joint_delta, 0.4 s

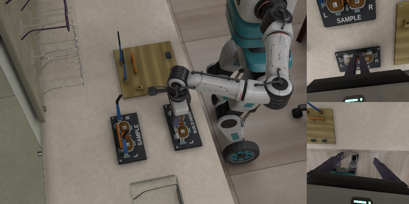R joints 130 38 -98 102 -56 100 -115, 389 -156 247, 0 0 -100, 0 -100 0, 128. L joints 98 79 -98 98 92 -90 -153, 419 460 33, 1 0 -100, 12 -99 0, 13. Torso joints 366. Base. Camera 558 1235 1302, -4 -56 -83, -100 9 -1

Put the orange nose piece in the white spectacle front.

L499501499502499503501515 B500500500
